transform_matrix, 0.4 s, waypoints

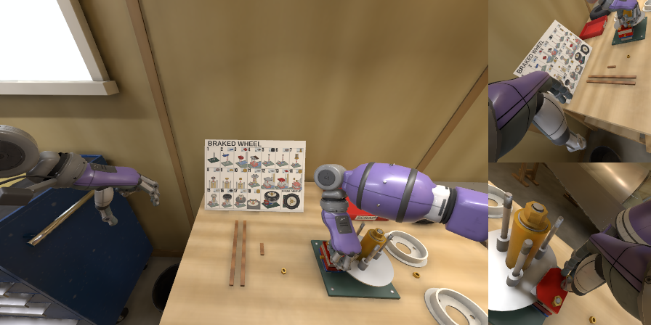R 402 -248 915, 1 0 -100, -99 -11 -1, 7, tips 15 35 125, 24 55 125, 6 60 126, -10 40 65. L 422 270 1068, 0 0 -100, -70 71 0, 75, tips 15 -2 125, 24 -92 126, 7 -92 126, -10 -40 66. Base. Head 1 33. Camera 159 2 1374, 84 2 -54, 2 -100 0
right matrix: 0.110 -0.994 0.006 0.402 -0.994 -0.110 -0.005 -0.248 0.006 -0.005 -1.000 0.915; gripper: 0.007; thumb: 0.015 0.035 0.125; index: 0.024 0.055 0.125; middle: 0.006 0.060 0.126; ring: -0.010 0.040 0.065
left matrix: -0.711 -0.703 0.002 0.422 -0.703 0.711 -0.001 0.270 0.000 -0.002 -1.000 1.068; gripper: 0.075; thumb: 0.015 -0.002 0.125; index: 0.024 -0.092 0.126; middle: 0.007 -0.092 0.126; ring: -0.010 -0.040 0.066
base: 0.000 0.000 0.000
head: 0.020 0.573

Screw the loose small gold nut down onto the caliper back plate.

right matrix: -0.290 -0.957 0.006 0.402 -0.957 0.290 -0.001 -0.248 -0.001 -0.006 -1.000 0.915; gripper: 0.000; thumb: 0.016 0.045 0.122; index: 0.023 0.050 0.124; middle: 0.006 0.053 0.123; ring: -0.010 0.040 0.063
left matrix: -0.711 -0.703 0.002 0.422 -0.703 0.711 -0.001 0.270 0.000 -0.002 -1.000 1.067; gripper: 0.074; middle: 0.006 -0.092 0.126; ring: -0.010 -0.040 0.065
head: 0.022 0.570
